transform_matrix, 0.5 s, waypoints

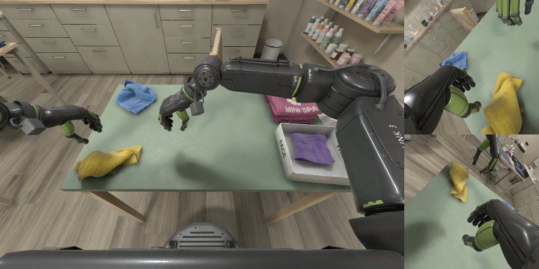R 439 90 122, 0 0 -100, 9 100 0, 29, tips 15 25 125, 21 69 126, 4 69 125, -12 70 122, -27 72 110. L 402 358 128, 1 -5 -100, -92 39 -3, 35, tips 14 -22 125, 21 -72 125, 4 -72 125, -12 -72 122, -28 -74 109. Base. Head 0 52. Camera 97 2 519, 62 0 -79, 0 -100 0
right matrix: -0.996 0.093 -0.001 0.439 0.093 0.996 0.001 0.090 0.001 0.001 -1.000 0.122; gripper: 0.029; thumb: 0.015 0.025 0.125; index: 0.021 0.069 0.126; middle: 0.004 0.069 0.125; ring: -0.012 0.070 0.122; little: -0.027 0.072 0.110
left matrix: -0.394 -0.919 0.013 0.402 -0.918 0.393 -0.051 0.358 0.041 -0.032 -0.999 0.128; gripper: 0.035; thumb: 0.014 -0.022 0.125; index: 0.021 -0.072 0.125; middle: 0.004 -0.072 0.125; ring: -0.012 -0.072 0.122; little: -0.028 -0.074 0.109
base: 0.000 0.000 0.000
head: -0.002 0.906

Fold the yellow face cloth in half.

right matrix: -0.998 0.062 0.010 0.434 0.062 0.996 0.061 0.229 -0.006 0.061 -0.998 0.084; gripper: 0.030; thumb: 0.015 0.024 0.125
left matrix: -0.160 -0.987 -0.011 0.388 -0.985 0.160 -0.071 0.381 0.071 0.000 -0.997 0.106; gripper: 0.034; thumb: 0.015 -0.022 0.125; index: 0.021 -0.071 0.125; middle: 0.004 -0.071 0.125; ring: -0.012 -0.073 0.122
